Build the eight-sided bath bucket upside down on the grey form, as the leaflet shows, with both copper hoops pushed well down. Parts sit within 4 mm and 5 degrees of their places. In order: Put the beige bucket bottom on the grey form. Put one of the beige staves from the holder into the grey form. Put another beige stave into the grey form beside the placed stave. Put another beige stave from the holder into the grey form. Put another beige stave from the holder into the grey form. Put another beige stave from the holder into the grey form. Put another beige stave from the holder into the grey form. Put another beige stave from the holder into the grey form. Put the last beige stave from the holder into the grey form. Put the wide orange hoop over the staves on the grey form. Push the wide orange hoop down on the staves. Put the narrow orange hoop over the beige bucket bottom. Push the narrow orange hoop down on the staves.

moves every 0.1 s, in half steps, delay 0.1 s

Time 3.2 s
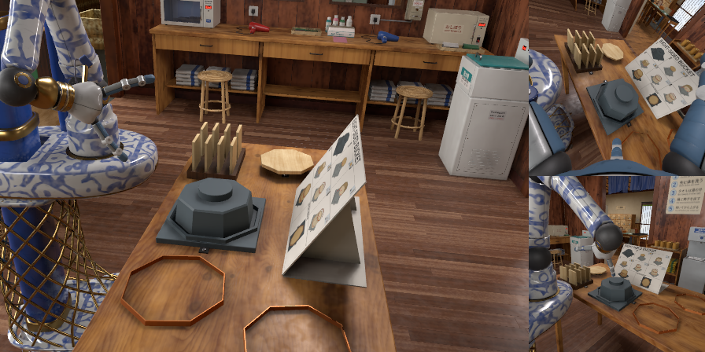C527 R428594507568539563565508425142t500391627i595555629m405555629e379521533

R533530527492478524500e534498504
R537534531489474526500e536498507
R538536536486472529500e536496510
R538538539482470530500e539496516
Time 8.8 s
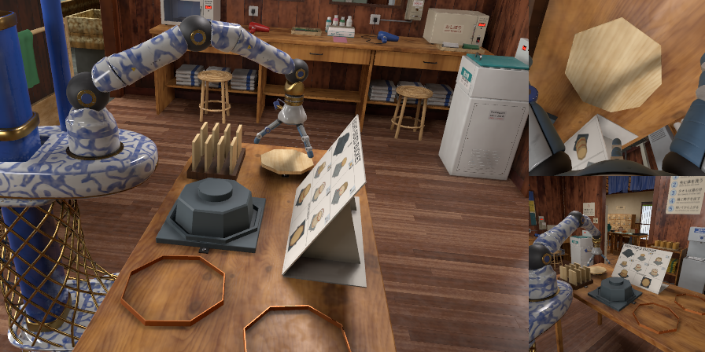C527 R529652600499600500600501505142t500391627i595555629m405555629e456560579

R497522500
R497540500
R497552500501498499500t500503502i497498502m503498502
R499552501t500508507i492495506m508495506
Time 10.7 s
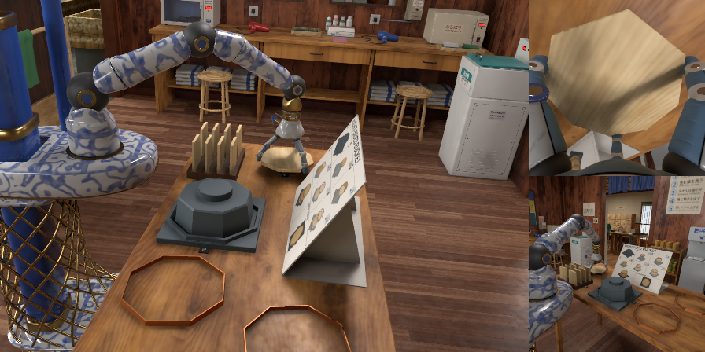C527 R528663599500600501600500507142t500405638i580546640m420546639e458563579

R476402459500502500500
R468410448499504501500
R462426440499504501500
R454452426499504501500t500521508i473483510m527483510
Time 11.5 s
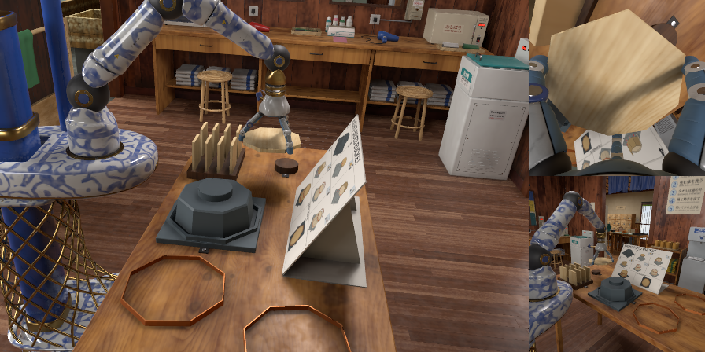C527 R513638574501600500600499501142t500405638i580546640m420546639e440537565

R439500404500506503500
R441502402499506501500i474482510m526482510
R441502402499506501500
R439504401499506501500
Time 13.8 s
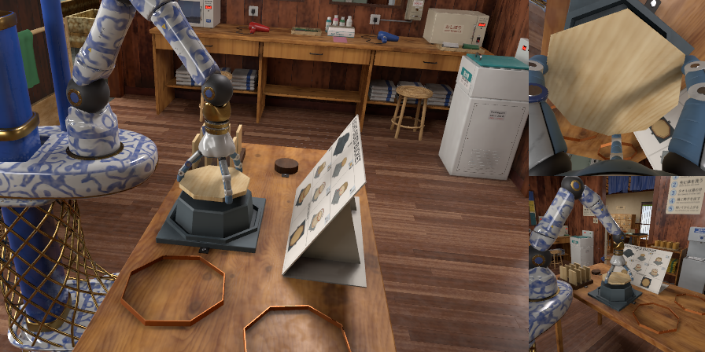C527 R477645515500600501599500488142t500404638i580545640m420545640e422527544

R500506500
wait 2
Rt500518508i483487508m518487508
Rt500506503i494496503m506496503
Rt500499500i501500500m499500500
Rt500499499i501500499m499500499
Rt500499499i501500499m499500499
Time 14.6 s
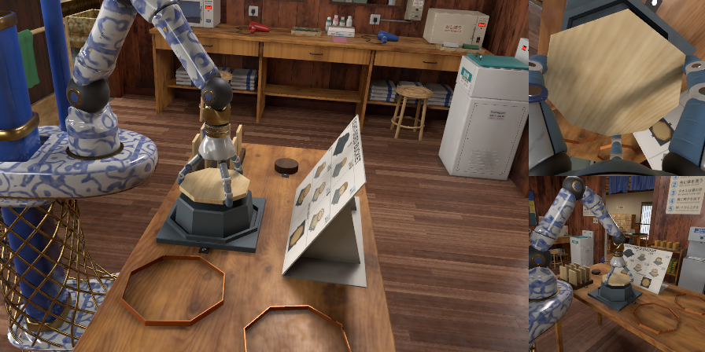C527 R477646515500600501599500489142t500402636i582547638m417547638e423528543

Rt500498498i501501498m499501498
R500500500t500495495i506503496m495503496
Rt500492493i509505494m492505494
Rt500495496m493505496
Ri504503497
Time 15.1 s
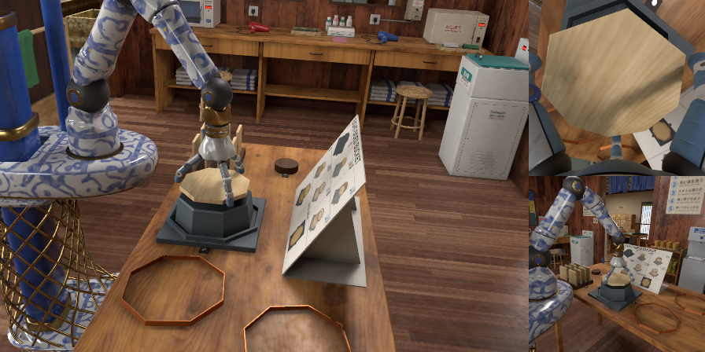C527 R477646515501600501599500489142t500396630i589550633m413550634e423528543

R500498500
R500490500
R499480501
R497468506
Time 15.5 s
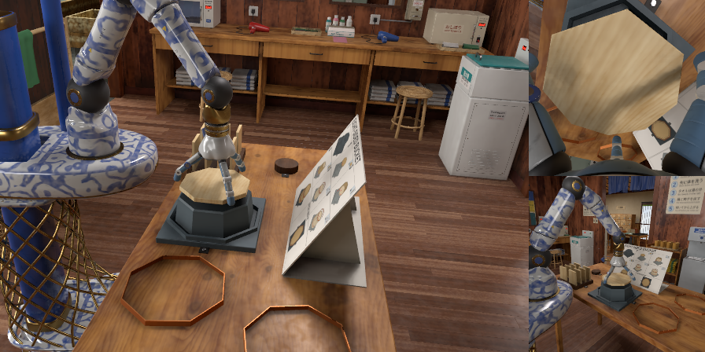C527 R477645515500600501599500489142t500395630i591552632m409553632e423527543

R495460513t500503503i497499502m502499501
R490468528t500508507i492496506m507496505
R488482543t500512510i489494509m510494508
R486492553t500512509i491495507m510494507
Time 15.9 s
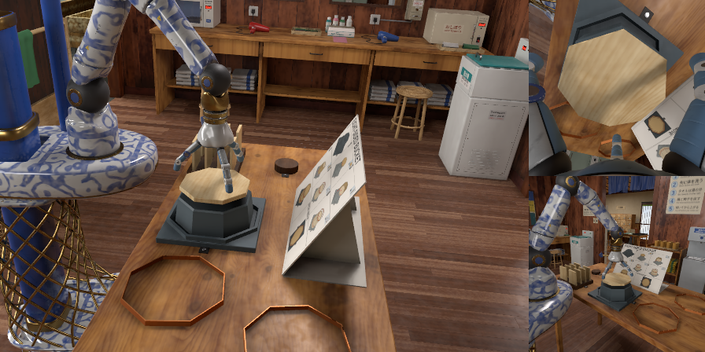C527 R475638520501600501599499489142t500400635i586550635m413550635e418524546

R485496555t500512508i491495506m509495506
R483498556t500512507i489494507m510494507
R482498557t500510505i489494506m509495507
R482498557t500508502i490494503m509495504
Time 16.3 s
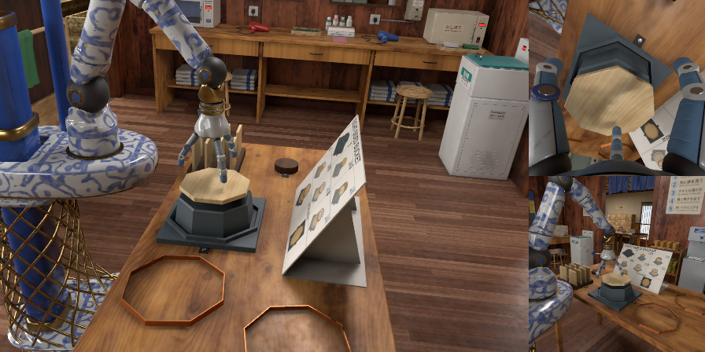C527 R472638532501600501599499489142t500416645i575543644m424544643e413522551

R482498557t500506500i491495501m511494502
R483498556t500504500i490494501m510494501
R483498556t500503500i489494500m510494500
R483498556t500505500i489494500m510494500
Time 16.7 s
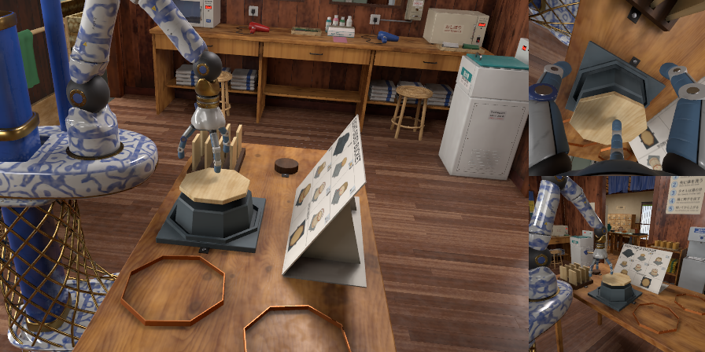C527 R468637544501600500599499489131t500424647i562536647m437536647e409520556

R483496559t500510500i490494500m509495500
R483496559t500510500i490494500m510495500
R482498557500502500500t500509500i490494500m510494500
R483498556t500508500i490494500m510494500
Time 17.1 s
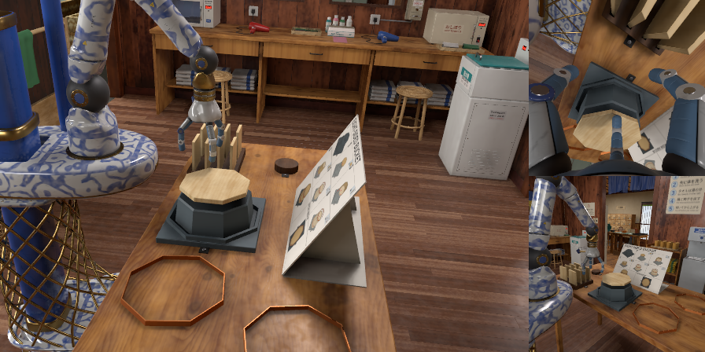C527 R465636556501600500599499488105t500435647i549528647m449530647e404518559

R483498556t500508500i490494500m510494500
R483498556t500509500i490494500m510494500
R483498556501500501500t500509500i490494500m510494500
R485498557t500510500i490494500m510494500
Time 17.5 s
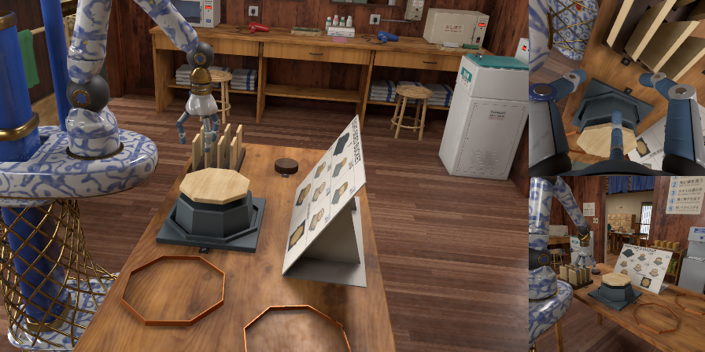C527 R461636568501600500599499488079t500445647i537521647m461522647e401518562

R485498557t500509500i490494500m511494500
R482498557t500511500i489494500m511494500
R483498556t500512500i489494500m511494500
R485500552t500512500i491495500m510494500
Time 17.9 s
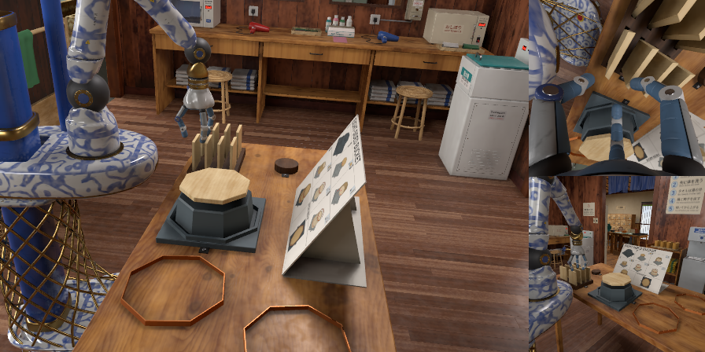C527 R457636580500600500599500488051t500458647i525514647m474515647e399517564

R487504545t500513500i495497500m505497500
R490508531t500513500i497498500m504497500
R496508517m502499499
R498506507500500500500t500505497i492495496m509495496
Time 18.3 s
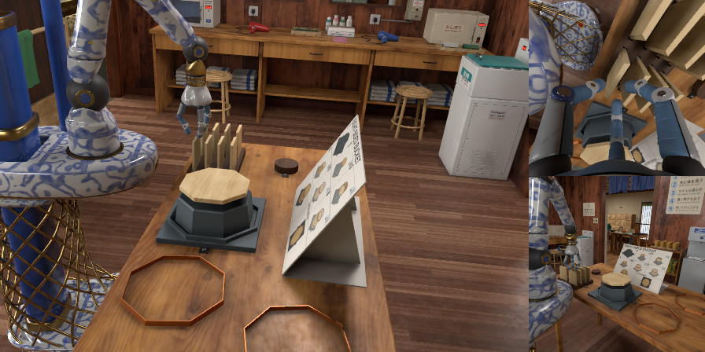C527 R455637589500600500599500488029t500474647i518510647m481511647e400518565

Rt500503500i499500500m501499500
Rt500505498i496498498m504498498
Rt500511496i489494494m511494494
Rt500500501i503501501m498502501
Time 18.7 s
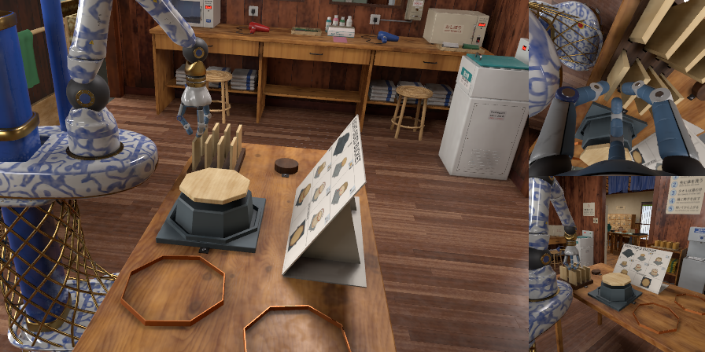C527 R455637589500600500599500488018t500480645i513508645m486508645e401518566

Rt500501500i499499500m501499500
Rt500496503i508505504m492504504
hold
Ri505503502
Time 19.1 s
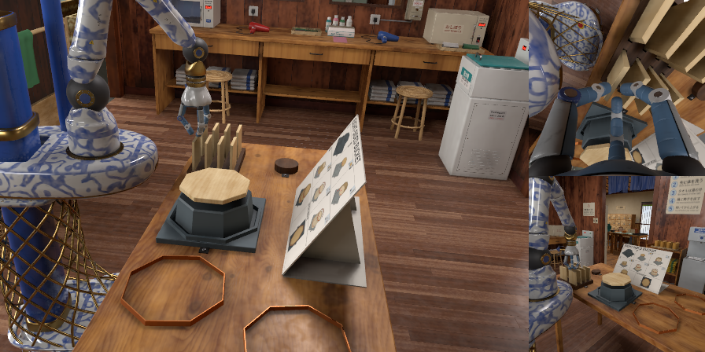C527 R455637589500600500599500488018t500481646i514508645m486508645e401518566

hold
hold
R500506500
R500514500t500503500i498498500m502499500
R500522500499498501500t500506500i496497500m504498500
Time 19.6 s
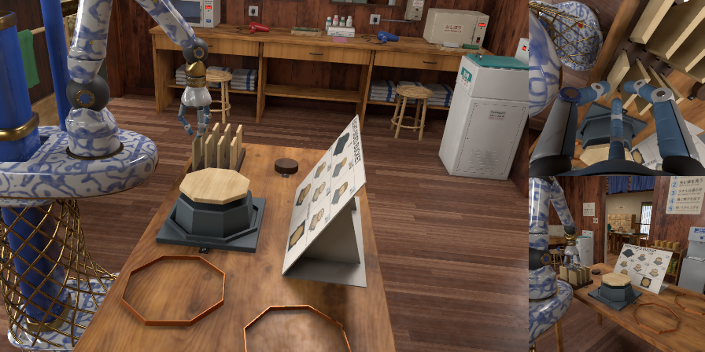C527 R455638589500600500599500488024t500480647i517510647m483510647e401518566

R500528500i496497500m504498500
R499522501t500506500i495497500m504498500
R499514501t500501500i499500500m504497500
Rm505497500
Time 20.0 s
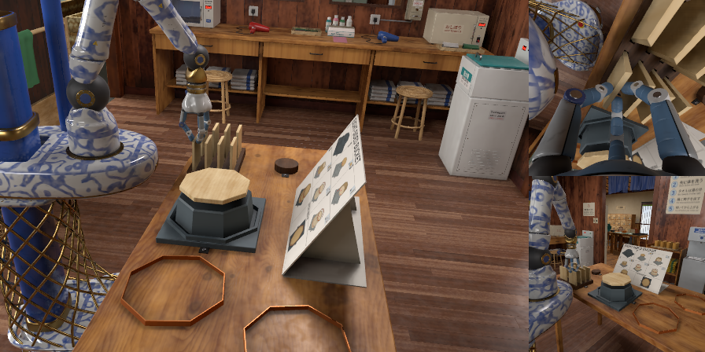C527 R455643589500600499599500488014t500485647i513508647m487508647e405519567

Rt500500499m505496500
Rm505496499
Rt500507497i494496497m506495496
Rt500517492i482489489m517489488
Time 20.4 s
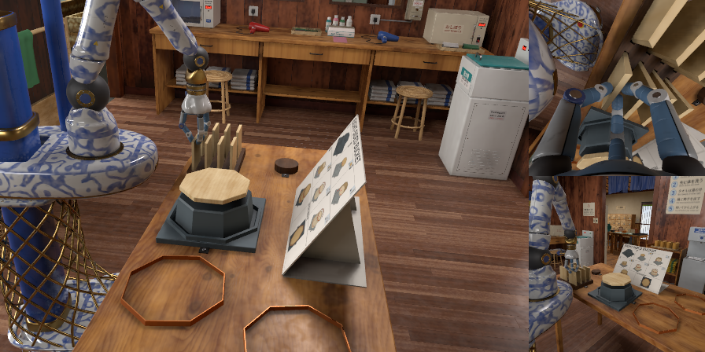C527 R455643589500600500599500489012t500484647i513508647m491506648e406519567

Rt500525485i474484480m525484478
Rt500527483i476484480m525482477
R500490500i478484482m524481478
R500476500i479484482m523481479
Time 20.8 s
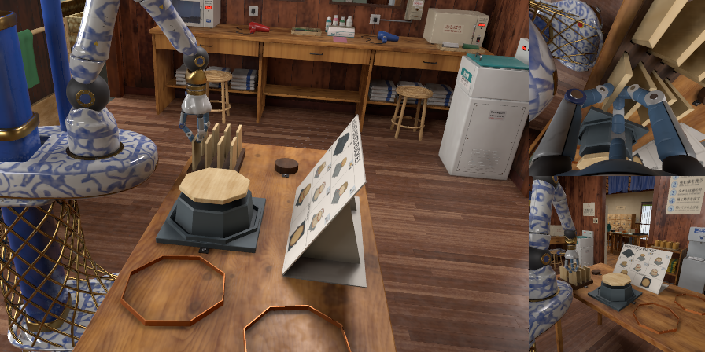C527 R455644589500600500599500489003t500487646i506506644m495506645e406519567

R499450499t500525484i477484480m522481479
R499422499t500525485
R502396496
R508388490
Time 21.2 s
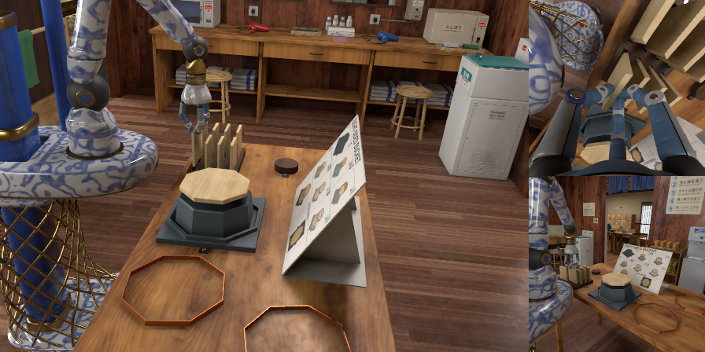C527 R455633589500600500599500489003t500487646i506506644m495506645e397517565

R521406467
R538434441500500500500m525482477
R558464415
R567484398
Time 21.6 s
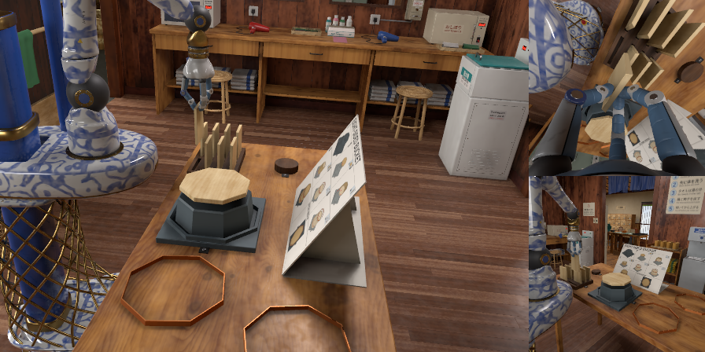C527 R459614583500600500599500489003t500487646i506506644m495506645e387516563

R571494391499500499500
R574494389
R574494389
R574494389
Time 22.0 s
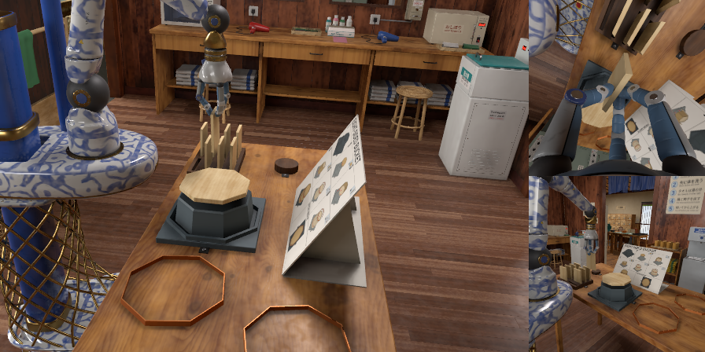C527 R474611560501600500599499489003t500487646i506506644m496506645e398517561

R573494390499500496500
R572494389
R573494387
R573496390
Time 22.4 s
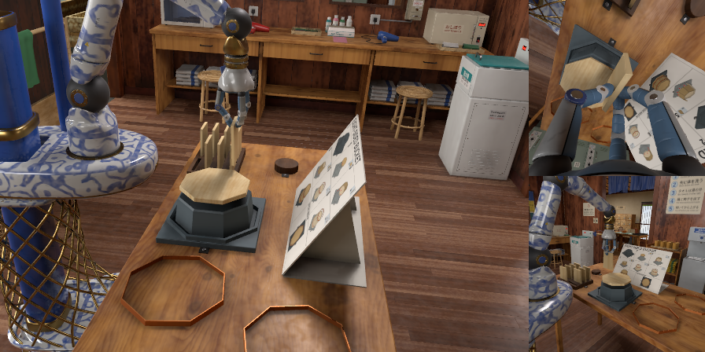C527 R489610537502600501599498489003t500487646i506506644m496506645e413521555

R567506401497500497500
R556522413
R534556442499500496500
R513586472
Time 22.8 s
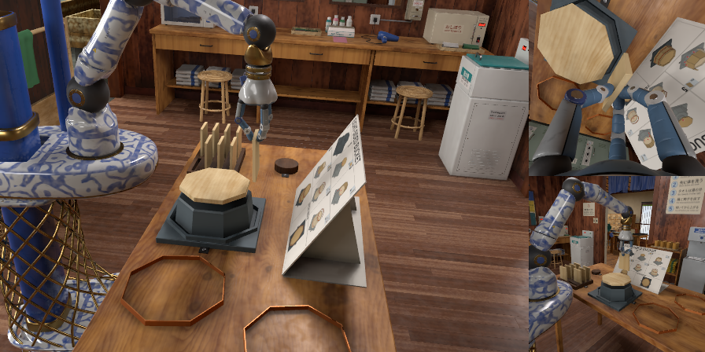C527 R503611516502600500599498489003t500487646i506506644m496506645e428530547

R499594493499502496500
R494588500
R496560501
R499534501
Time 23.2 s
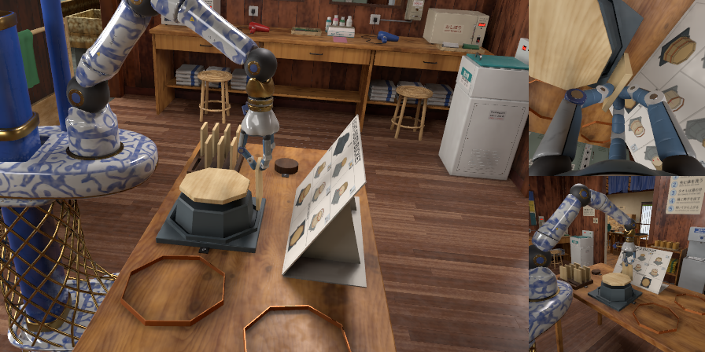C527 R504630512504600500599496488003t500487646i506506644m496506645e433534544

R499512501
hold
hold
R500500500
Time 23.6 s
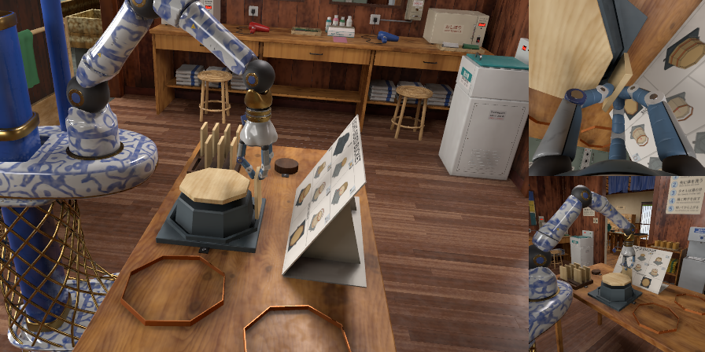C527 R503634512505600500599495488003t500487646i506506644m496506645e434535543

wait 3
R501504499500500503500
R503510500500500508500
R506518500501500516500
R507524499501500518500
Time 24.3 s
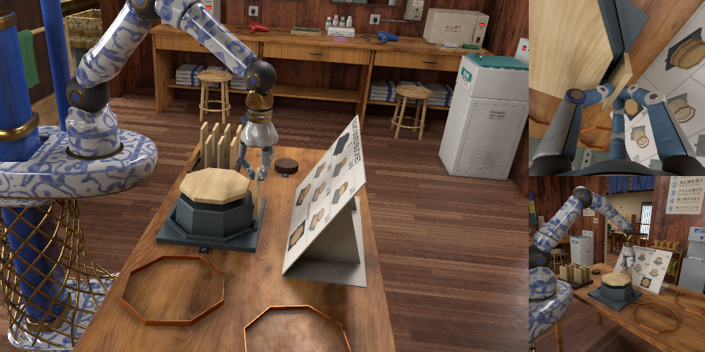C527 R503635512502600500599498488003t500487646i506506644m496506645e436536543

R507526499502500514500
R503522500502500509500
R500514500
R501516501
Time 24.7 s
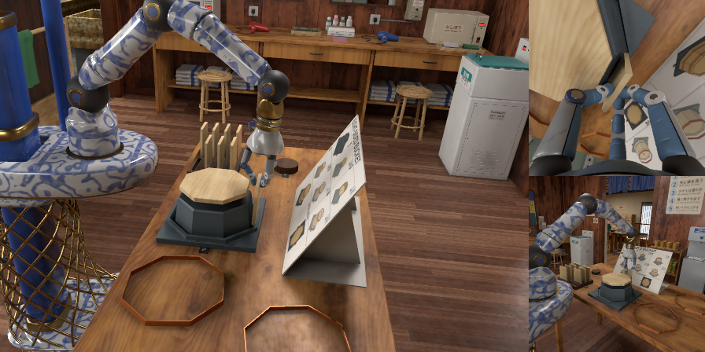C527 R504639512492600501599508488003t500487646i506506643m496506645e442542542

hold
hold
hold
R499510501
R496506501500500497500
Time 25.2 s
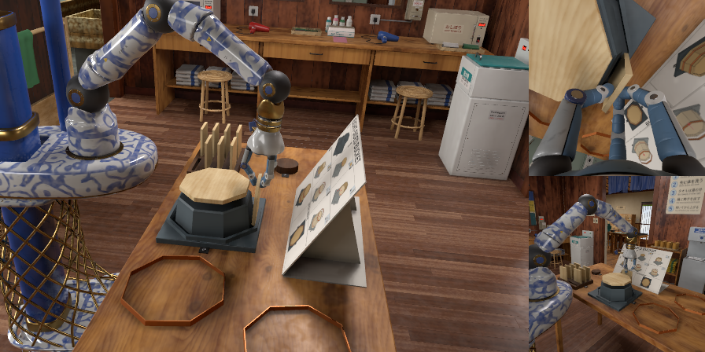C527 R504640512491600501599509488003t500487646i506506643m496506645e442542542

R493498501499500493500
R491488502499500490500
R494478503499500487500
R496472501498500486500
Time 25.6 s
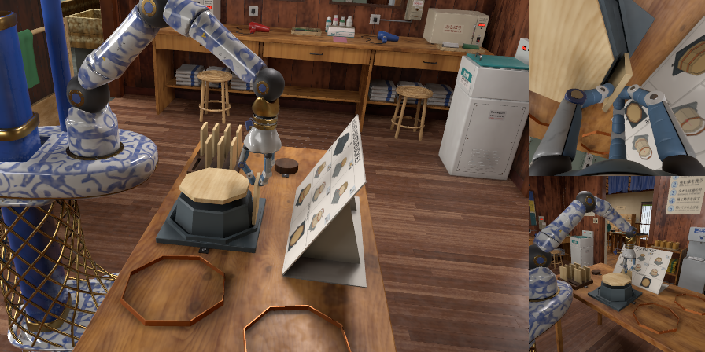C527 R503638512497600500599503488003t500487646i506506643m496506645e440539542

R497480500499500487500
R499488499500500492500
hold
R500496500
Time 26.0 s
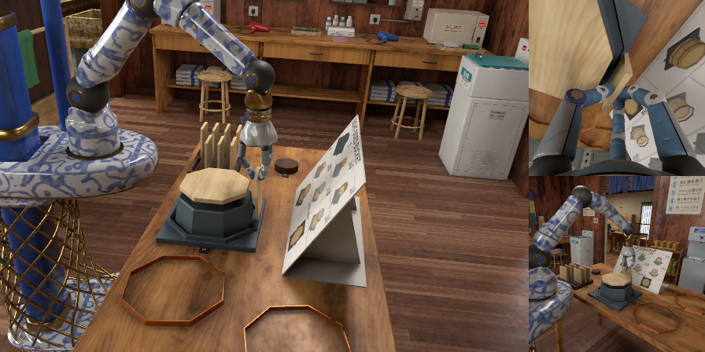C527 R503634512504600500599496488003t500487646i506506643m496506645e434535543

hold
R500500500499498499500
hold
R500500500500500500500
